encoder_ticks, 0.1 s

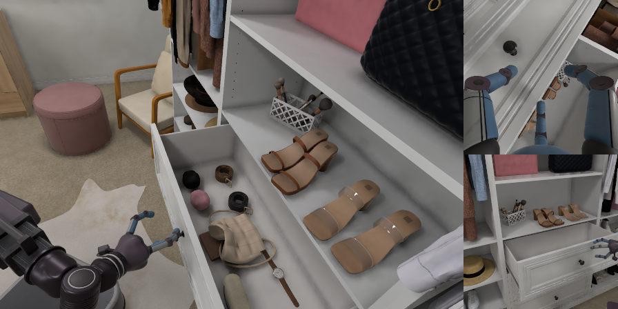R joints 97 29 29 69 -90 -86, 214 -521 246, 93 -11 -36, 35 -12 93, 85, tips 0 -51 147, 44 25 147, -43 25 146. Torso joints 580. Camera -138 -801 917, 73 22 -65, 37 -92 10
3155,29,29,2832,1018,1073,85,0,-51,147,44,25,147,-43,25,146,580

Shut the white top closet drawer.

3125,18,18,2599,1123,1139,86,0,-50,147,45,26,147,-43,25,146,580
